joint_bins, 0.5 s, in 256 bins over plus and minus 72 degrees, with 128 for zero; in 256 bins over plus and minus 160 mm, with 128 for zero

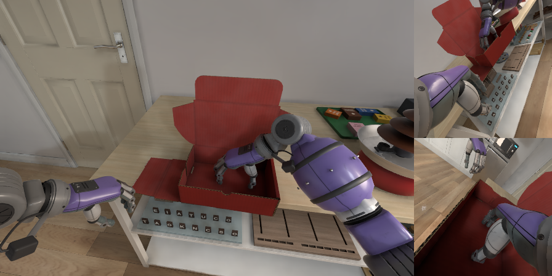R joints 83 18 -38 82 69 -85 -45, 562 -23 777, 1 1 -100, 10 99 1, 73, tips 15 3 124, 21 90 125, 4 91 125, -13 91 122. L joints 6 74 15 135 67 -46 5, 412 250 795, 10 -7 -99, -81 57 -12, 31, tips 15 -24 124, 21 -70 125, 4 -70 125, -12 -70 122. Torso joints 301. Base. Camera 204 12 1197, 80 11 -59, 13 -99 0

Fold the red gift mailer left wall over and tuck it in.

128 128 128 128 128 128 128 155 128 128 128 128 128 128 128 127 128 128 128 128 124 91 113 129 76 126 145 84 128 128 128 128 128 128 128 128 128 128 128 128 128 128 128 128
